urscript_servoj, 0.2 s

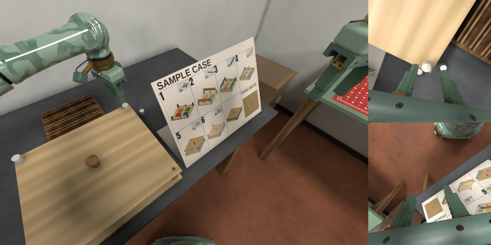R joints 148 60 -120 118 154 -113 75, 404 -291 307, -1 -1 -100, -24 97 -1, 52. L joints 92 37 -83 79 121 -113 43, 576 234 137, -1 0 -100, 59 81 0, 42. Torso joints 288. Base. Head 0 52. Camera 162 0 516, 62 0 -79, 0 -100 0
servoj([2.5869, 1.0462, -2.0905, 2.0510, 2.6831, -1.9789, 1.3156]) # right
rq_move(134) # right
servoj([1.6127, 0.6398, -1.4430, 1.3822, 2.1183, -1.9751, 0.7532]) # left
rq_move(158) # left
set_torso([0.288])
set_base([0.000, 0.000, 0.0000])
set_head([-0.0010, 0.9060])

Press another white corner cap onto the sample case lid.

servoj([1.5881, 0.4886, -1.4117, 1.2059, 2.0622, -1.9696, 0.5629]) # left
